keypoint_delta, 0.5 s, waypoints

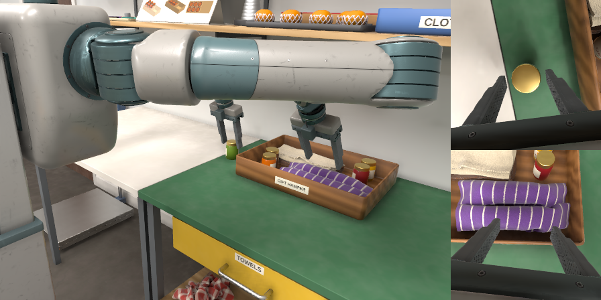R 299 384 941, 36 86 35, 70 0 -72, 90. L 37 463 1286, 18 96 20, 73 0 -68, 70. Base. Camera 529, 1 36 93, 100 -3 0

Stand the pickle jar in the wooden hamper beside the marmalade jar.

R500500500500500500500500500 L506533506501499500501499500 B500500500
